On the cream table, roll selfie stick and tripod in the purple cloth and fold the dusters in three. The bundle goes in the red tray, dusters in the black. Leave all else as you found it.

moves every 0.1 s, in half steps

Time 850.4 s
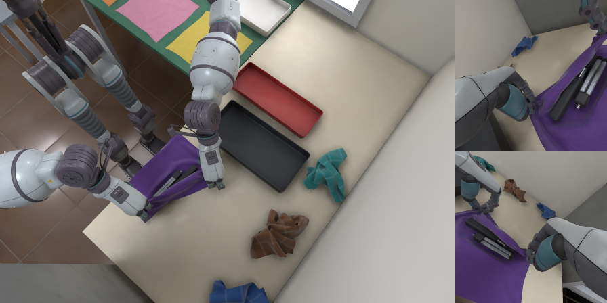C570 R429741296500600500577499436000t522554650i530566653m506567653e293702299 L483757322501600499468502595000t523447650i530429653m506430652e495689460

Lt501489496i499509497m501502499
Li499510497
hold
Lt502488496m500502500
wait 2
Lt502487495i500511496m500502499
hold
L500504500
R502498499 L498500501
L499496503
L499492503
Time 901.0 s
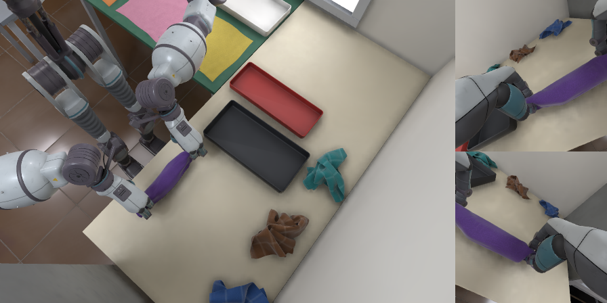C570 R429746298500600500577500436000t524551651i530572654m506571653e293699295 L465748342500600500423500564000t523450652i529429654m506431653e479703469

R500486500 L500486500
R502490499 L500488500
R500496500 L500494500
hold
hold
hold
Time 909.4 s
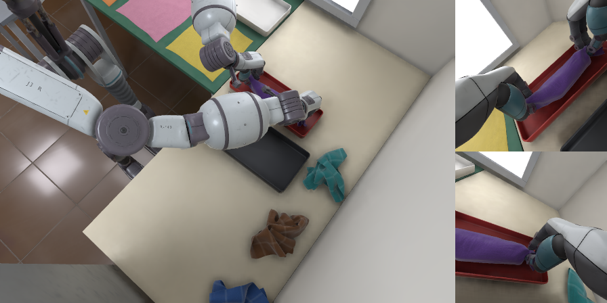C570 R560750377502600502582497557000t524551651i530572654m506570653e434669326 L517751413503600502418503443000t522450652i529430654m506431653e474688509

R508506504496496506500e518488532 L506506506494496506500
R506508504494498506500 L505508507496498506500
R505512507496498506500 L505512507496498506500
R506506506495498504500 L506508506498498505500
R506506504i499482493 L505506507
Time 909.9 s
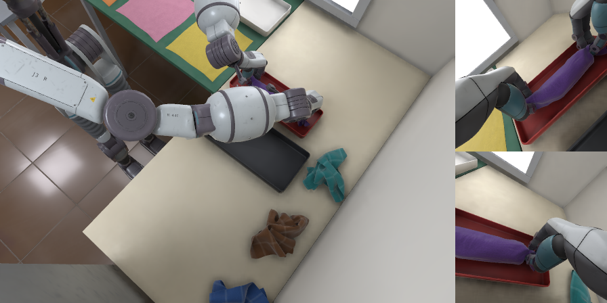C570 R562752378498600499581503559000t524551651i530572654m506570653e438666334 L519753414498600498419497441000t522450652i529430654m506431653e473687511

R505508507499500503500 L505506507499500503500
R506508504499500503500 L505506507
R506504506 L506504506498500501500
R504506505 L504504505
R504504505 L503504503
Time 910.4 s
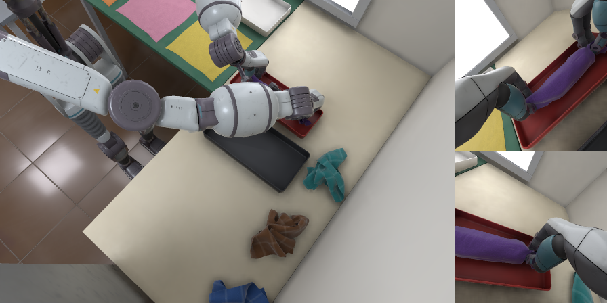C570 R563753379496600497580505559000t524551651i529572654m506569653e440666339 L520755416497600497420495441000t522450652i529430654m506431653e473686512

hold
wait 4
Rt500519493i500483494m500495498 Lt503477490m500507497
Rt500513496i500487496m500497499 Lt502483494i501514495m500505499
Rt499511496i500489496m500498499 Lt500497499i501505498m499500500
Rt499506497i500492497m500499499 Lt499507501i501497500m500496501
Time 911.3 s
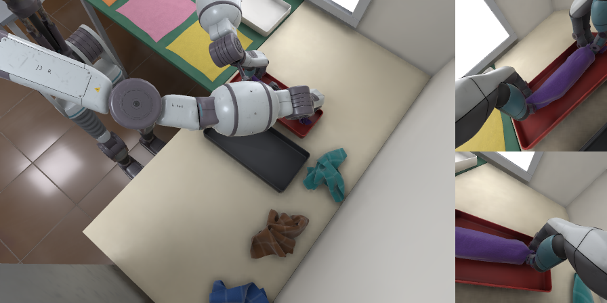C570 R563753380496600497580505559000t524551651i529572654m506570653e441665340 L520755416497600497420495441000t522451652i530430654m506430654e473686512

Rt498498500i501497499m500502500 L500498500t499508501i500496500m500495500
R499500498t498492502i501502500m500503501 Lt499508502i500496501m500495501
Rt498491502i500503501m500504501 Lm500498501
Rt499490502i500506501m500505501 Lt500503500i500498500m500498500
Rt500495500
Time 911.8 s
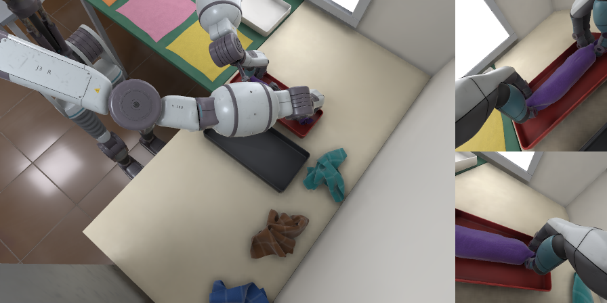C570 R563753380496600497580505559015t521540653i530575655m506575654e440666340 L520755416497600497420495441015t521460653i530425655m506425654e473686512

Rt500498500i500502500
Li500499500m500499500
Rt500498500i500502500m500502500 Lt500502500i500497500m500497500
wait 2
Rt500499500m500501500 Lt500502500i500498500m500499500
Rt500498500i500502500m500502500 Lt500503500i500498500m500498500
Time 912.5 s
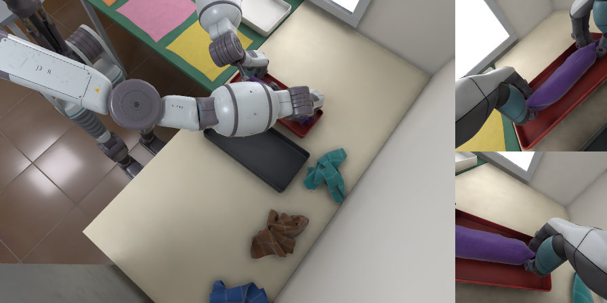C570 R563753380496600497580505559021t521538653i530579655m506579655e440666340 L520755416497600497420495441021t521462653i530421655m506421654e473686512

R500498500t500498500m500502500 L499498498
hold
Rt500499500m500501500 Lt501501500i500498500m500498500
Rt500497500i500502500m500503500 Lt501502500i500497500m500497500
Lm500498500
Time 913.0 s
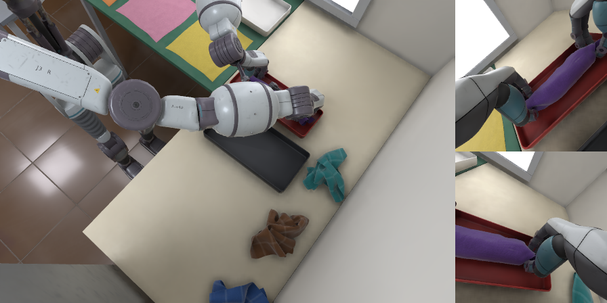C570 R563753380496600497580505559026t521535653i530581655m506581655e440665339 L520755416497600497420495441027t521466653i530418655m506418654e473686512

Ri500502500
Lt500502500i500499500m500499500
Rt500498500i500503500m500502500 Lt500503500i500498500m500498500
Lt500502500
hold
R500498500 L500498500t500501500i500498500m500498500
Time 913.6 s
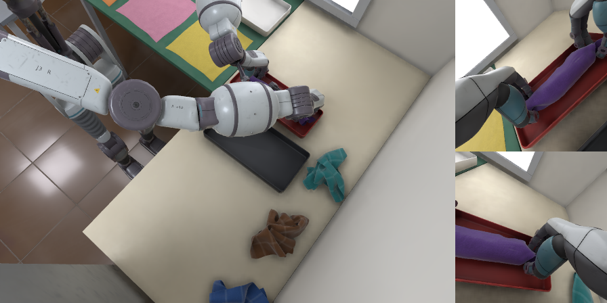C570 R563753380496600497580505559033t521532653i530585655m506585655e440665339 L520754416497600497420495441033t521469653i530415655m506415654e473686512

R500494500t501498500i500502500m500502500 L498496501t500502500m500498500
R499490498t501499500i500501500m500501500 L498492501
R499486498501502497500t500497500i500502500m500502500 L497486499501502497500t500502500i500498500m500498500
R497484499503502497500t500498500i500501500 L499482498503502497500t500502500
R497482497503502497500t500497500i500502500m500503500 L497480499503502497500t500502500i500498500m500498500e510492499
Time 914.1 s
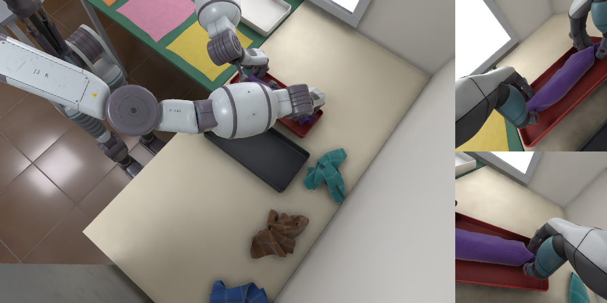C570 R563750380498600498581503558038t521529653i530587655m506587655e439665336 L519751416498600498419497442039t521471653i530412655m506412654e473686512

R499480496502502495500t500499500i500501500m500501500 L497480499503502497500t500502500e510492499
R501480497502502495500t500498500i500502500m500502500 L499480498502502495500t500502500i500498500m500498500e508492499
R499480498505502496500m500501500 L500480500502502495500t500502500
R500480500505502496500t500497500i500502500m500502500 L500480500505502496500t500502500i500498500m500498500
R497482499503502497500t500499500i500501500m500501500 L496482501505502496500
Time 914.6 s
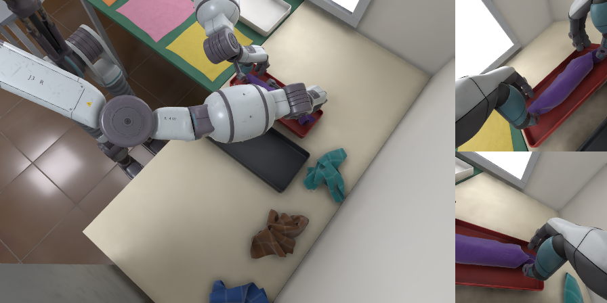C570 R563745379502600501582498557043t521526653i530590655m506590655e437665329 L519746416502600501418502443044t521474653i530410655m506410654e475684512

R497480497502502495500t500498500i500502500m500502500 L497480497502502495500t500502500
R498476494504504494500 L497476497502504495500m500499500
R495476493506506494500 L495474493504506494500
R494474494506506492500e483498457 L493472492506506492500
R493470492506506492500 L493472492506506492500
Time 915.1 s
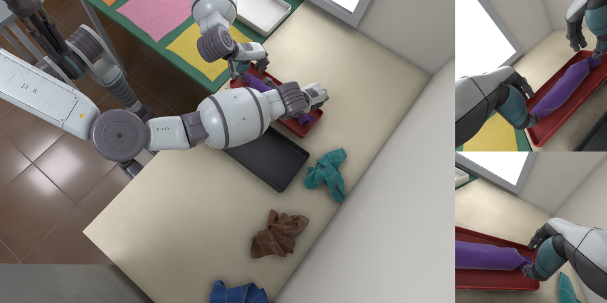C570 R562739378508600504584491553046t521525653i530591655m505591655e434666321 L518740414508600504416509447046t521475653i530409655m506409654e476683511

R492472490506506492500 L491474493506506492500
R494476494504506494500 L494478494506504494500
R494484496502504495500 L496482495504504494500
R497490499
R500498500502500499500 L500498500
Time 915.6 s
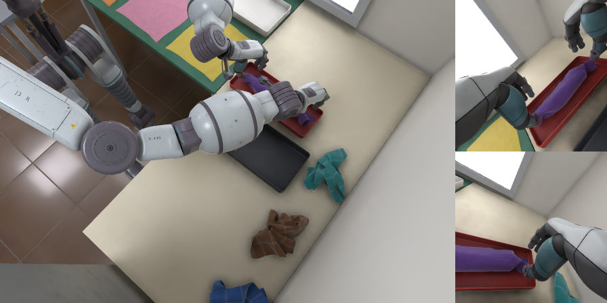C570 R561734377512599507585486550046t521525653i530591655m505591655e430665313 L517736413513599507415515450046t521475653i530409655m506409654e478683510

R501500502
hold
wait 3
R501502497
hold
hold
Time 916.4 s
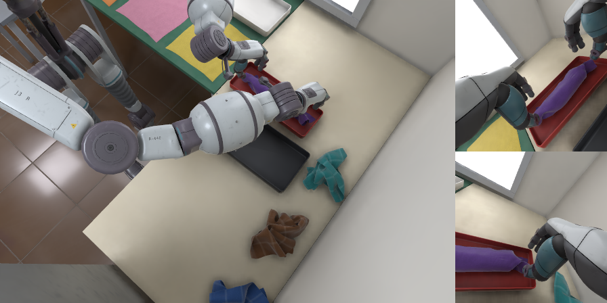C570 R561734377512599507585486550046t521525653i530591655m505591655e430666314 L517736413512599507415514450046t521475653i530409655m506409654e478683510

hold
hold
Re493520509
R499500503e486542520
R499502503e481556530
Re482556534
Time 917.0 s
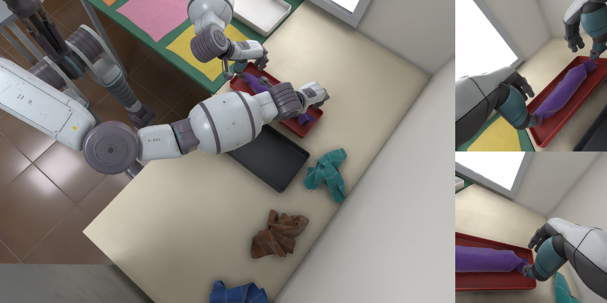C570 R561734377512599507585486550046t521525653i530591655m505591655e428672317 L517736413512599507415514450046t521475653i530409655m506409654e478683510

R500500500e482552538
Re483550542
Re484546546
Re488544551
R501502502e489542553
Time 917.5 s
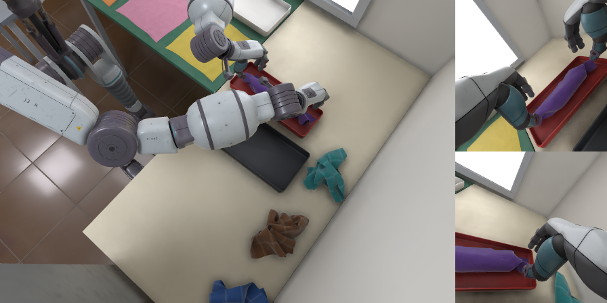C570 R561734377512599508585486550046t521525653i530591655m505592655e424684328 L517736413512599507415514450046t521475653i530409655m506409654e478683510

R501502502e490538555
Re493526541
hold
hold
hold
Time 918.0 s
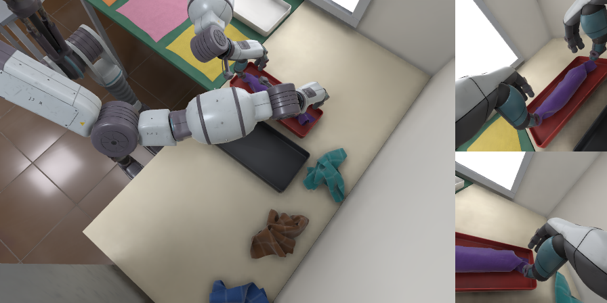C570 R561734377512599507585486550046t521525653i530591655m505592655e423690336 L517735413512599507415514450046t521475653i530409655m506409654e478683510

R488496483500506500500e486504473 L499496490500506500500
R473490465500512500500e471506442 L499490479500512500500i500499500
R458482441500518500500e456500405 L500482464500520500500
R447478428500522500500t500499500e447492387 L500476453500526500500m500499500
R439478418500526500500e438500397 L500474447500528500500
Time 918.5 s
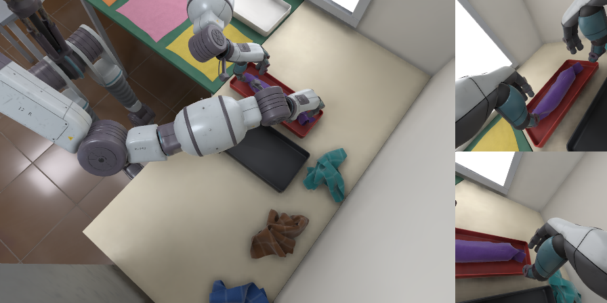C570 R554731367513599505591486540046t521525653i530591655m505592655e415690320 L517733407513599506409514461047t521475653i530408655m506408654e480682508

R437480418501526502500i500501499m500501499 L499476449500528500500t501501500
R439480422501526502500 L499476449498528501500
R440478421501526502500t501499500i500501500m500501500 L500474451498530501500i500499500
R440476419500526500500 L502474451498530501500e521486488
R440478419500526500500 L501474449499530498500t500501500m500499500e521486488
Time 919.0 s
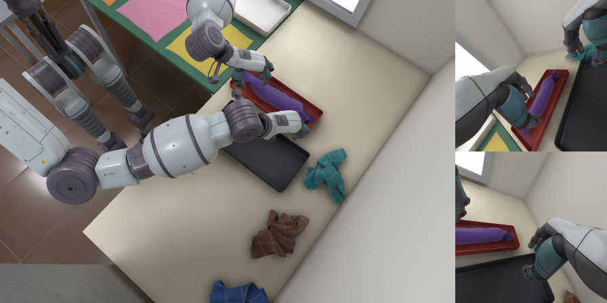C570 R538726346514599503597485518049t521524653i530593655m505593654e398695304 L517726394514599502402514485048t522476653i530408655m506408654e485680504

R440478419501526502500t500499500 L501476449499528498500e519488487
R440478419501526502500 L500476447498528501500
R442484419499524503500 L501482442498528501500
R442496419499524503500 L498492435500530500500
R447500417499522503500 L499500424500530500500
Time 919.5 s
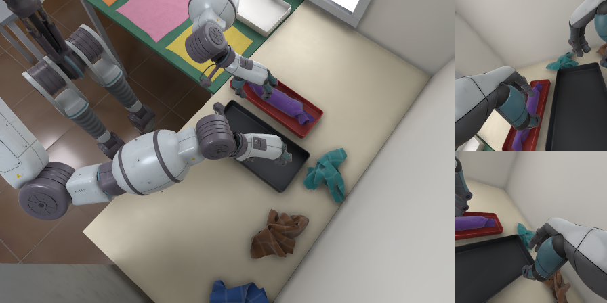C570 R525721328514599500599486498049t522523653i530593655m505593654e382698296 L517722381514599499401514507049t521477653i530407655m506407654e489680498

R448506414499522503500 L499504413499528503500
R448512414499522503500e443502471 L500510409499528503500
R447512415501522502500 L500510409498528501500
R447512415501522502500 L498510411500528500500e516512443
R449510416501520502500 L498510411498528501500
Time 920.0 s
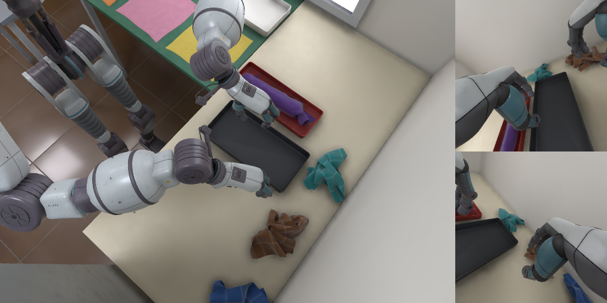C570 R510723304513599498596487477049t522523653i530593655m505593654e367699289 L517724357512599497407513534049t521477653i530407655m506407654e492685484

R449512416499520503500 L500508409498528501500
R449510416499522503500 L498512410499528503500
R447510417499522503500 L498510411501530502500
R447510415501522502500 L498510411499530503500e514502442
R448512414501520502500e452490479 L500510409498528501500e515498440
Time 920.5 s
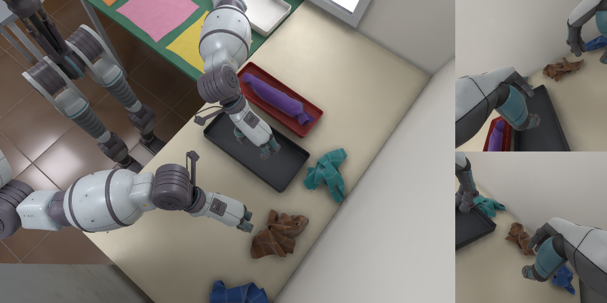C570 R498726285511599496591488461049t522523653i530593655m505593654e354699285 L517726337510599495417511555049t521477653i530407655m506407654e495687468

R449510416501520502500 L501510413498526501500
R459508432499518503500 L500510428498522501500
R470506451498514501500 L498508448498518501500
R485504476 L500504475
L499500492
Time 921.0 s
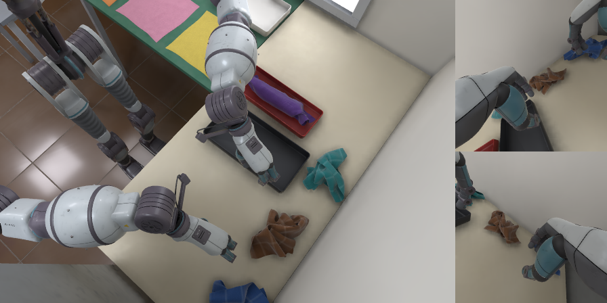C570 R488728267509599495585489448049t521523653i530593655m505593654e346698282 L516728318508599493429511570049t521477653i530407655m506407654e497687456

hold
R501500502 L501502502
hold
hold
hold
L500502500
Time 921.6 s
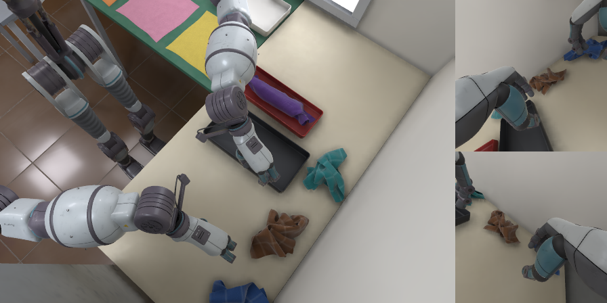C570 R488728267509599494585489448049t522523653i530593655m505593654e346698282 L517728318508599492429511570049t521477653i530407655m506407654e497687456

hold
hold
hold
hold
Re505518521
Re512538545
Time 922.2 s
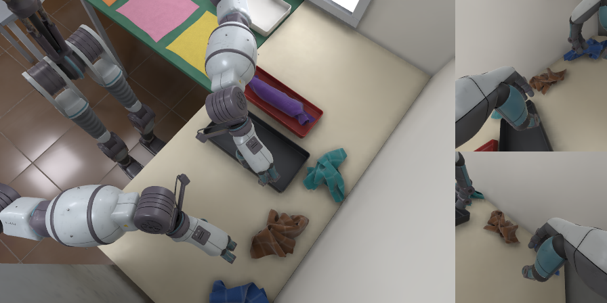C570 R488728267509599494585489448049t521523653i530593655m505593654e346699284 L517728318508599492429511570049t521477653i530407655m506407654e497687456

Re517550560
R501500502e520550563
Re523548566
Re526546567
Re528542568
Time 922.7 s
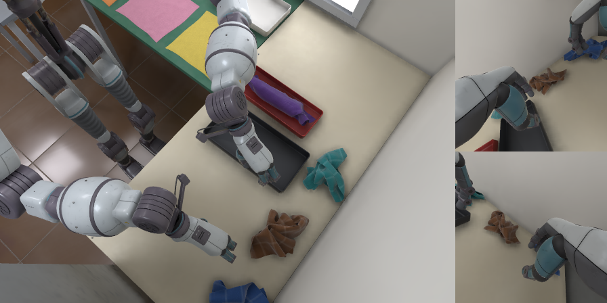C570 R488728267509599495585489448049t521523653i530593655m505593654e351711299 L517728318508599492429511570049t521477653i530407655m506407654e497687456

R501502502e522530551
Re511512526
R500500500
hold
hold
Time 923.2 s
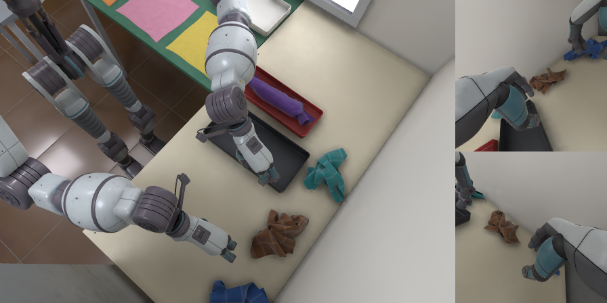C570 R488728267509599494585489448049t522523653i530593655m505593654e353714306 L517728318508599492429511570049t521477653i530407655m506407654e497687456

hold
R509506497501494502500
R523514494501486504500t500502500i500498500m500498500
R538522489501476504500t500503500m500499500
R548528485501470504500t500507499i500495499m500498499
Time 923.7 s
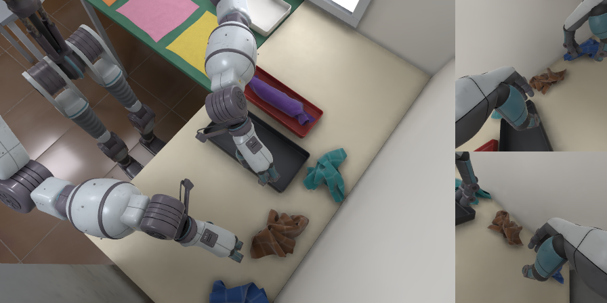C570 R493731266507600496590492458046t522525653i530591655m505591654e356712303 L517728318508599492429511570049t521477653i530407655m506407654e497687456

R552532484502466506500t500502500i500499500m500498500
R553530483504466505500t500503500i500497500
R553530483503466503500t500499501i500500501m500500501
R553532483503466503500t500501500i500498500m500497500
R554532485501466504500t500505499i500497499
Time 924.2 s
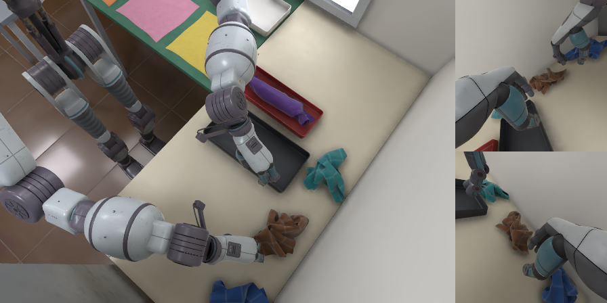C570 R505739263503600499599497483041t522528653i530588655m506589655e368704295 L517728318508599492429511570049t521477653i530407655m506407654e497687456

R554528485501468504500t500501500i500498500m500499500
R545524488501474504500t500501500i500499500m500499500
R531518491501480502500t500505499i500496499m500498499
R515510495t500499500i500499500m500499500
R506504498500496500500t500504500i500497500m500498500
